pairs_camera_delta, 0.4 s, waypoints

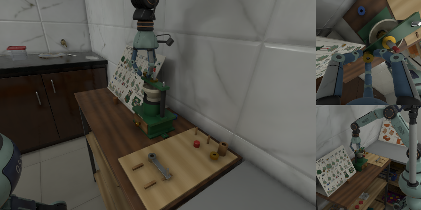R -46 -130 636, -1 90 45, -57 36 -74, 30, tips 0 -23 147, 20 11 147, -20 11 147. Base. Camera 394, 4 -89 -45

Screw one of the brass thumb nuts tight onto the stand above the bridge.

position x=+0 y=-5 z=-2 rotation rx=+0.5 ry=-33.6 rz=-16.7 grip=+1 thumb thumb_x=+0 thumb_y=+1 thumb_z=+0 index index_x=+0 index_y=+1 index_z=+0 middle middle_x=+0 middle_y=+1 middle_z=+0
